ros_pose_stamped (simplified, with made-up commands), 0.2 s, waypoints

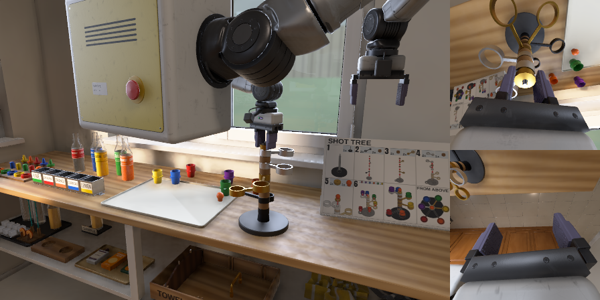R 398 -364 1238, 0 0 -100, 34 -94 0, 94. L 412 -51 1084, -1 0 -100, 22 98 0, 35. Base. Camera -432 -508 1294, 78 58 -23, 59 -81 0
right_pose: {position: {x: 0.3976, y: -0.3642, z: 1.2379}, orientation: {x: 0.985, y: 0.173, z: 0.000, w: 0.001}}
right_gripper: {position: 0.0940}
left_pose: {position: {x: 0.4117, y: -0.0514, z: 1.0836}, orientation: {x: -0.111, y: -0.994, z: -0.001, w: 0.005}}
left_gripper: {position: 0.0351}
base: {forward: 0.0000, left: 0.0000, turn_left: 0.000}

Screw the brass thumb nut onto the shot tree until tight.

right_pose: {position: {x: 0.3978, y: -0.3644, z: 1.2380}, orientation: {x: 0.985, y: 0.173, z: 0.000, w: 0.001}}
left_pose: {position: {x: 0.4128, y: -0.0522, z: 1.0828}, orientation: {x: -0.368, y: -0.930, z: 0.002, w: 0.003}}
left_gripper: {position: 0.0300}
base: {forward: 0.0000, left: -0.0001, turn_left: 0.000}
